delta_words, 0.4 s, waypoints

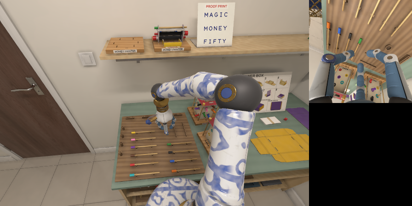R 69 611 438, 19 98 -10, 2 10 99, 36, tips 0 -26 146, 23 13 146, -23 13 147. Base. Head -2 43. Camera 1563, 0 68 73, 100 0 0

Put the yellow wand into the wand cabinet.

R left 119 down 38 away 32 tipaway 3 cw 28 tipright 8 close 1t500500500i499500500m500500500 B500500500 E500500
